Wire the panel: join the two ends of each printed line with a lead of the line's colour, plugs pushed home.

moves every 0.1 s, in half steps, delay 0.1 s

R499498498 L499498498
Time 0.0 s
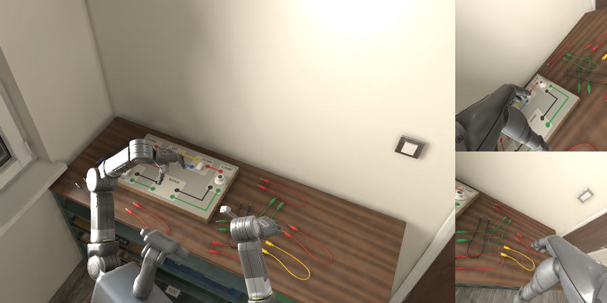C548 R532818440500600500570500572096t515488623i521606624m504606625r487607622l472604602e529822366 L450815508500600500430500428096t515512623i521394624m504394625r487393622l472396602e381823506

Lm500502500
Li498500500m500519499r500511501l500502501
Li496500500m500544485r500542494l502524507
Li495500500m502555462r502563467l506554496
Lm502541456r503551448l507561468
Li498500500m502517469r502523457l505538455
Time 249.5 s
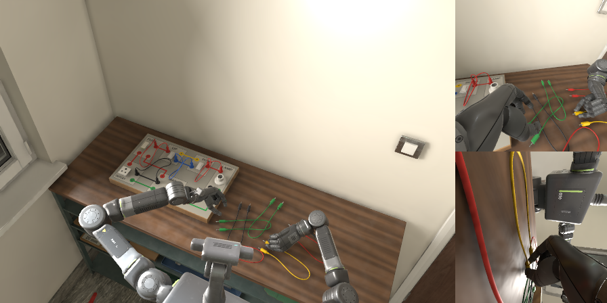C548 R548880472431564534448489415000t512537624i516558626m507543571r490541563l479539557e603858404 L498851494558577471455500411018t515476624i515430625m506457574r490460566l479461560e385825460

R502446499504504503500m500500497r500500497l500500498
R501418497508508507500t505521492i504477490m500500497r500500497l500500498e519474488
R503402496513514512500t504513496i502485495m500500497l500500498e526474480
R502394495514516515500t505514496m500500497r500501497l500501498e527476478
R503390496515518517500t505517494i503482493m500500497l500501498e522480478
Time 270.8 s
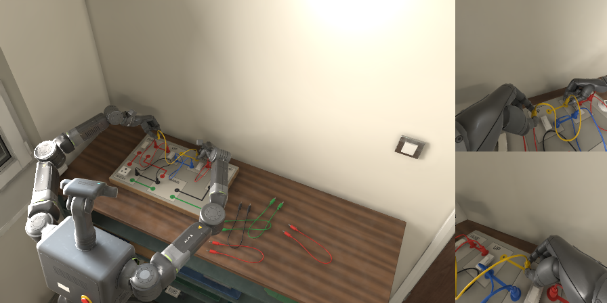C548 R470866579438577516525500597000t513536624i516558626m507545563r490543556l478542551e489834469 L424844589554578469451500413002t515465624i516441625m506455565r490457558l478459552e323823536

R499508494500514500500
R498520492500526500500
R501524493500514500500t503516494i502484494
R501520497500488500500t503519493i503481493
R503520501498468501500t503522492i503478491
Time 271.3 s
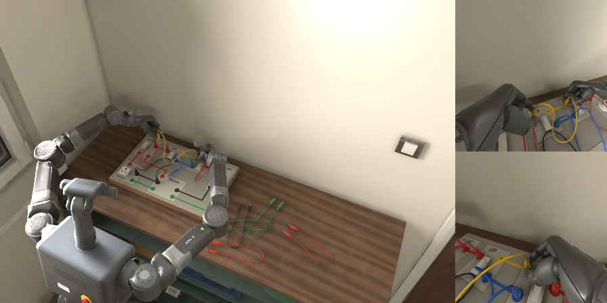C548 R470868578440577522534500594000t514536624i516558626m507545563r490543556l478542551e492835467 L424843589554578470451500413002t515465624i516441625m506455565r490457558l478459552e323823536

R500520500497466499500t503524490i504475489
R499512498500488500500t503526489i501473487
R496512493499514498500t503529487i500470485
R500514491500522500500i504471485
Rt506528487
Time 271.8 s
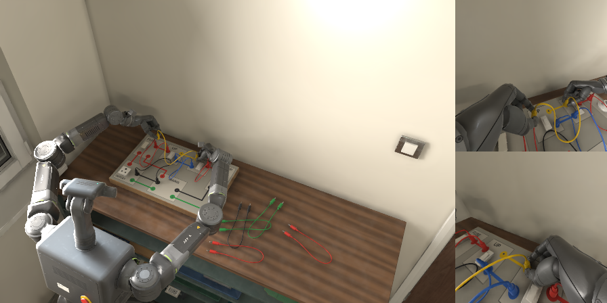C548 R470869579438577516525500597000t513537624i517557626m507545563r490543556l478542551e490836468 L423844589554578469451500413002t515465624i516441625m506455565r490457558l478459552e323823536

hold
hold
hold
R500506496 Lt501490497i501509497
R501498497500500500500t505521492i503477490 Lt502487496i502511496m500500499r500500499l500499499
R501498497t502507498i501492498 Li502512496
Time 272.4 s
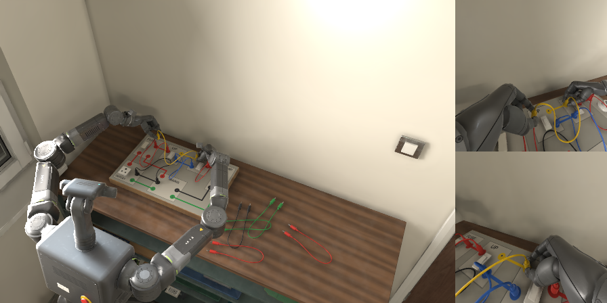C548 R470869578438576519528500596000t513537624i517557626m507545563r490543556l478542551e491836468 L424844589554578469451500413001t515464624i516441625m506455565r490457558l478459552e323823536

Rt500499500i500501500
Rt500499500i500501500 Lm500500499r500499499
Rt500499500i499502500
Rt500498500
Rt501495500i500506499m500500502r500499501l500499501
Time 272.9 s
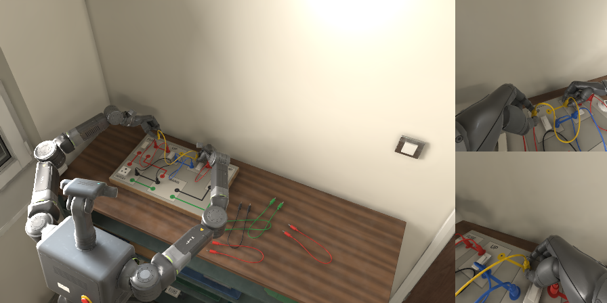C548 R470869579438576519529500596003t513534624i516560627m507545563r490543556l478542551e491836467 L424844589554578469451500413001t515464624i516441625m506455563r490457556l478458551e323823536

Rt501494500i499504499r500499502l501497503
Rt502495500m500499507r500498506l500499504
Rt502499500m499500506r500499504l501499503
R500494496t501498500i499502499m500498505r500497504l501500505 L505498497
R508484494m500499504r500498503e501486502 L530502496
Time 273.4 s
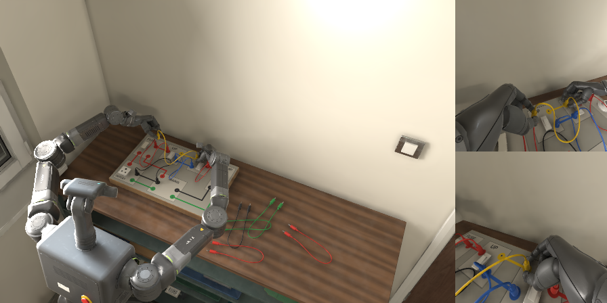C548 R470869578438576519529500596010t515529624i515564625m506544570r490540561l478539555e491836467 L424843589554578470451500413001t515464624i516441625m506455563r490457556l478458551e323823536

R516470492t500499500i500501500m500499504r500499503l500500504e502480499 L561506496499502498500
R525452492l500500502 L589518495
R526442489m499501502r500501501 L599528497
R522430487r500501501 L590546497
R518428482r500501501 L570556496
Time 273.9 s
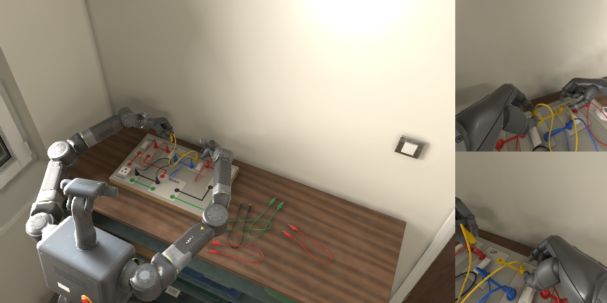C548 R475859577438576519529500596012t515528624i516566626m506543574r490540565l478539559e493830466 L442849589554578468450500413001t515464624i516441625m506455563r490457556l478458551e340825537

R523430475r500500501 L543562496t502485495i503515495l500500499e540528500
R529438465 L523560497t501488496i502512496e522526500
R538450459 L508538498
R536464460 L503516496
R526480471
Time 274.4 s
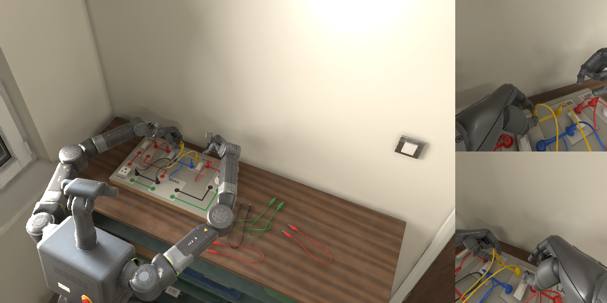C548 R482846570438576519529499596012t515528624i516566626m506543574r490540566l479539559e498825460 L449860588555578469450500413001t515464624i516441625m506455563r490457556l478458551e345829538

hold
hold
hold
L499498498
hold
hold
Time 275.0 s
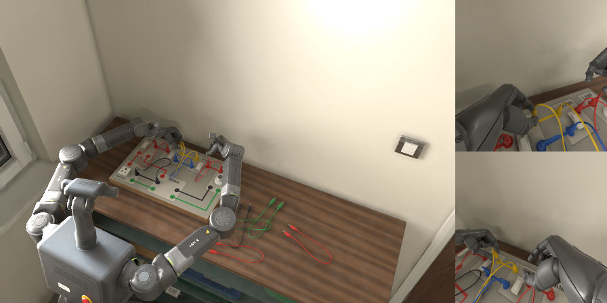C548 R484845568438576519528500596012t515528624i516566626m506543574r490540566l479539559e499825459 L449861588554578469450500413001t515464624i516441625m506455563r490457556l478458551e345830538

R496496497
hold
hold
hold
L496504497502500499500
L495512498504500498500
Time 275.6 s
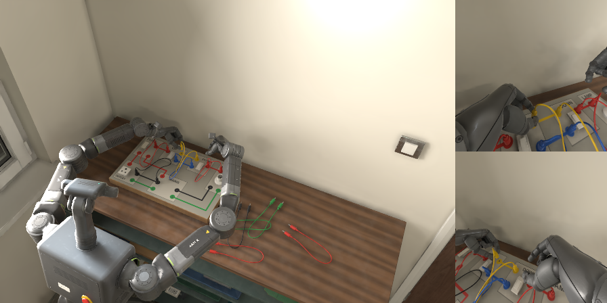C548 R484845568438576519528500596012t515528624i516566626m506543574r490540566l479539559e499824459 L449861588555578469450500413001t515464624i516441625m506455563r490457556l478458551e345830538

L495518498
L497516499
L499510498502500499500
L499508498
L498506496
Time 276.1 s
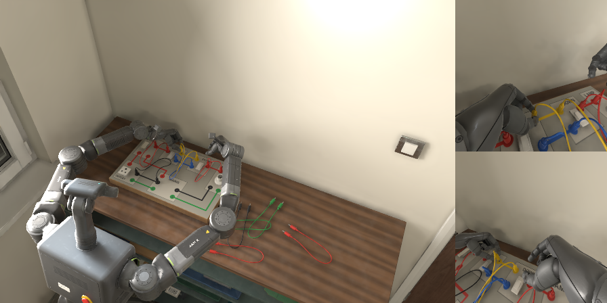C548 R484845568438576519528500596012t515528624i516566626m506543574r490540566l479539559e499824459 L448864589555578470450502413001t515464624i516441625m506455563r490457556l478458551e343832538

L496508497
Lt503488496
hold
hold
hold
